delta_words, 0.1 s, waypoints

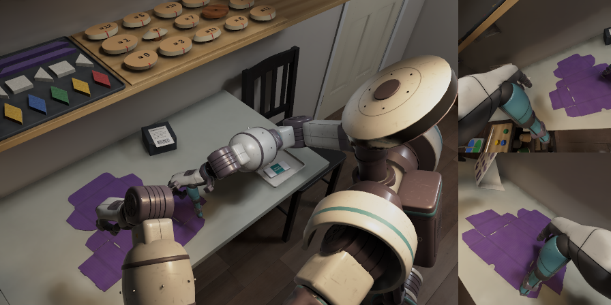R -79 1161 931, -8 98 -16, -91 -1 40, 83, tips 21 -14 152, 22 125 154, 8 54 93. L -209 941 649, 0 100 0, 88 0 -47, 85, tips 21 14 152, 22 -129 153, 8 -54 93. Base. Camera 2087, 5 69 72, 100 -7 0

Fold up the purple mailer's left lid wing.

R left 2 near 1 tipaway 0 open 1t500500500i501504499m500500500 L left 1 near 1 tipaway 0 open 1t500500500i500500500m500500500 B516540467
